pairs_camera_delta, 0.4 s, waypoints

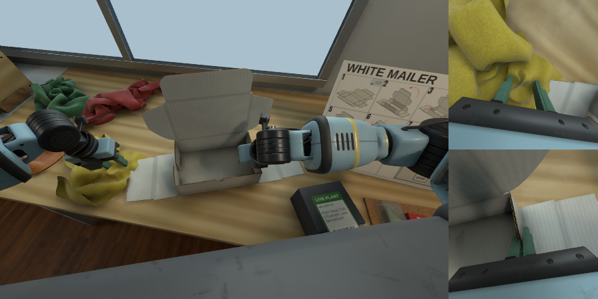R 87 16 583, -8 10 99, 99 -13 10, 2. L -345 47 562, 7 42 91, 98 -18 1, 42. Base. Camera 1282, 0 -58 -81

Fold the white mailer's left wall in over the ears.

R: position x=+0 y=+4 z=+5 rotation rx=+0.8 ry=+0.2 rz=+0.2 grip=-2 | L: position x=+0 y=+0 z=+0 rotation rx=-0.1 ry=+0.1 rz=-0.1 grip=-17
